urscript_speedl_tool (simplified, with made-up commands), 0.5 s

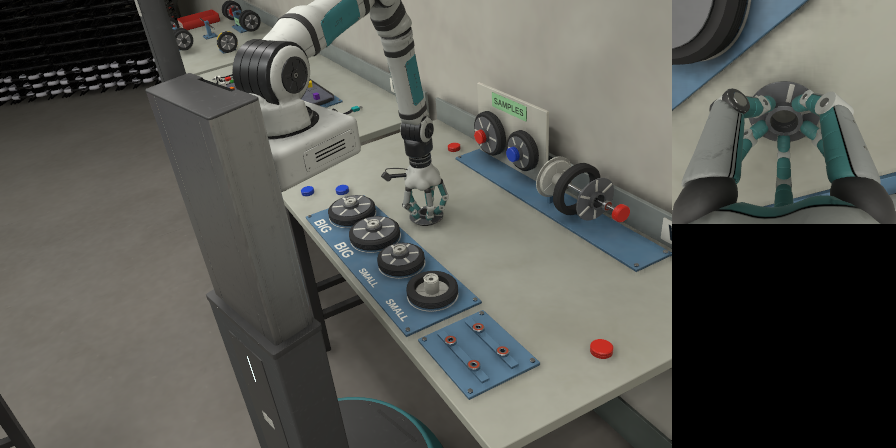R 101 928 1495, 0 100 0, 89 0 46, 44, tips 0 -30 147, 28 -9 148, 18 24 147, -18 24 147, -27 -9 148. Base. Camera 957, -9 53 85, 99 17 0

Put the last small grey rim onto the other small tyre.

speedl(in_tool([-0.003, -0.001, -0.022, 0.00, 0.00, 0.00]), a=5)
rq_move(212)
set_thumb([0.000, 0.020, -0.009])
set_index([-0.027, 0.010, -0.012])
set_middle([-0.016, -0.020, -0.012])
set_ring([0.014, -0.021, -0.013])
set_little([0.025, 0.010, -0.013])
set_base([0.000, 0.000, 0.000])
